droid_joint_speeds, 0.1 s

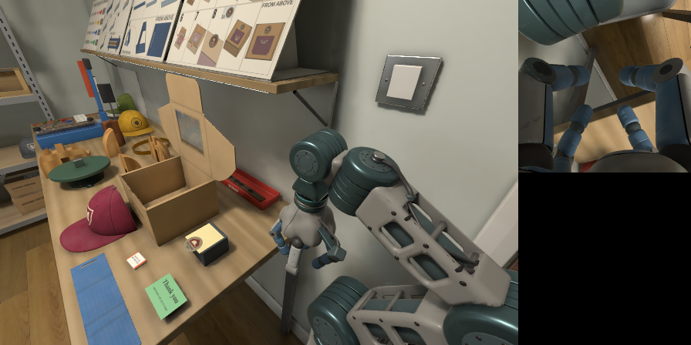R joints 61 -71 -43 118 -8 103 -16, 263 -120 63, 5 -2 -100, 83 56 3, 54, tips 0 -36 157, 36 0 157, 0 36 157, -36 0 158. Torso joints 268. Base. Head -29 31. Camera 19 120 483, 75 -41 -52, -48 -88 0

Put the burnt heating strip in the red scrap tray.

[0.00, 0.00, 0.00, 0.00, 0.00, 0.00, 0.00, 0.66, 0.000, 0.000, 0.000, 0.000, 0.000, 0.000, 0.000, 0.000, 0.000, 0.000, 0.000, 0.000, 0.000, 0.000, 0.000, 0.00, 0.00, 0.00]
